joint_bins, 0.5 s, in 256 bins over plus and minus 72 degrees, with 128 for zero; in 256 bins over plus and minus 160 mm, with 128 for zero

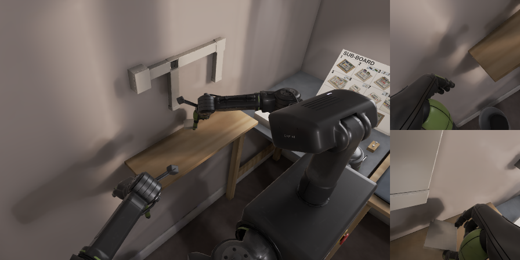R joints 84 33 -92 80 47 -80 108, 638 -219 928, 16 14 -98, 63 -78 -1, 27, tips 15 18 124, 16 76 125, 6 44 63, -10 42 57, -22 41 52. L joints 91 67 -88 134 -122 78 -110, 420 228 997, 0 0 -100, -100 0 0, 96, tips 15 12 123, 21 -106 124, 4 -106 125, -13 -107 122, -28 -104 102. Torso joints 422. Base. Camera -69 434 1769, 54 -50 -68, -67 -74 1

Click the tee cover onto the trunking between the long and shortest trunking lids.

133 134 126 141 125 129 125 31 128 128 128 128 128 128 128 128 128 128 128 128 128 128 128 128 128 128 128 128 128 128 255 128 128 128 128 128 128 128 128 128 128 128 128 128 128 128 129 128 128 128
